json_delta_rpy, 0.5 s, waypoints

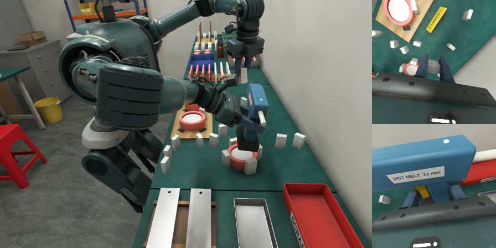R 477 -203 176, 87 -1 -50, -1 -100 0, 58. L 455 19 243, -6 14 -99, 91 40 0, 24. Base. Camera 351 -745 513, -12 84 -52, 99 9 -8

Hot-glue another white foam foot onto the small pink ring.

{"right": {"position": {"x": -0.6, "y": -0.3, "z": 1.4}, "rotation": {"roll": 0.1, "pitch": 0.0, "yaw": 0.0}, "grip": 0.51}, "left": {"position": {"x": -34.1, "y": 70.3, "z": -29.6}, "rotation": {"roll": 2.2, "pitch": 1.8, "yaw": 45.2}, "grip": 0.21}}
